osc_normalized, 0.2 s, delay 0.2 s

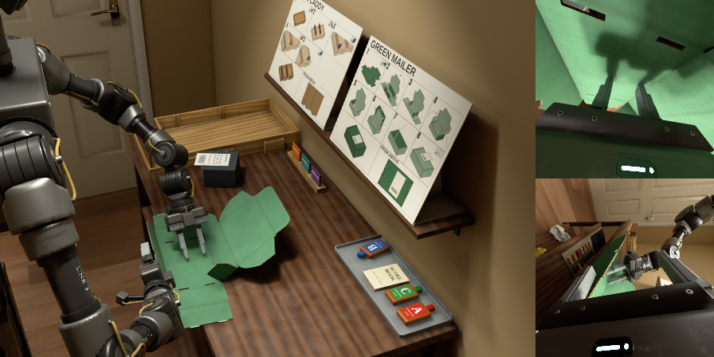R 296 -30 885, 10 98 -18, -18 20 96, 110. L 432 83 801, 4 -58 -81, 100 7 0, 40. Base. Camera 132 -1293 1969, 30 78 -55, 93 -36 0

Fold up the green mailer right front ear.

[0.048, -0.009, -0.035, 0.000, 0.000, 0.000, -0.99, 0.000, 0.000, 0.000, 0.000, 0.000, 0.000, 0.26, 0.000, 0.000, 0.000]
